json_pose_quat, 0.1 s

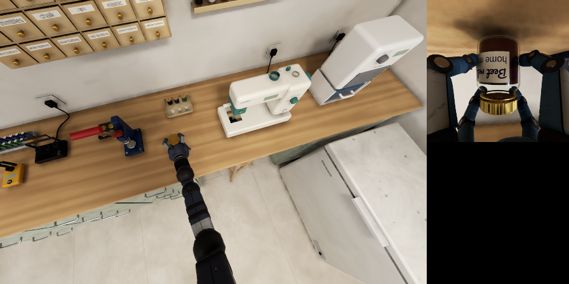R 594 113 981, 84 16 -51, 22 77 60, 70, tips 0 -48 146, 49 2 146, 2 38 145, -37 -2 145. Base. Head -13 68. Camera 255 -13 1737, 36 -9 -93, -23 -97 0
{"arm": {"position": [0.594, 0.113, 0.981], "rotation": [0.436, 0.252, 0.833, 0.229], "gripper": 0.070, "thumb": [0.000, -0.048, 0.146], "index": [0.049, 0.002, 0.146], "middle": [0.002, 0.038, 0.145], "ring": [-0.037, -0.002, 0.145]}, "base": [0.000, 0.000, 0.000], "head": [-0.234, 1.194]}

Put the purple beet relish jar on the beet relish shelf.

{"arm": {"position": [0.592, 0.106, 1.006], "rotation": [0.421, 0.262, 0.840, 0.220], "gripper": 0.055, "thumb": [0.000, -0.023, 0.139], "index": [0.010, -0.004, 0.133], "middle": [0.000, 0.005, 0.131], "ring": [-0.005, 0.003, 0.132]}}
